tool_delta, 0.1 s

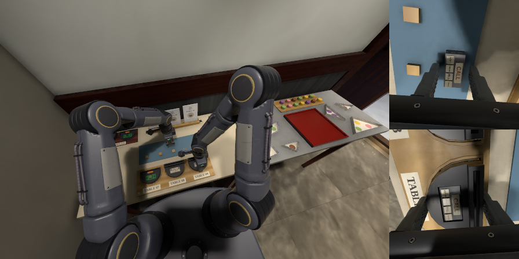R 22 698 290, 0 100 0, -25 0 97, 77. L -157 703 437, 0 100 0, -29 0 96, 44. Base. Camera 727, 0 80 60, 100 0 0

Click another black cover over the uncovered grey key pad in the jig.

R500500508500500500489 L500500501 B500500500
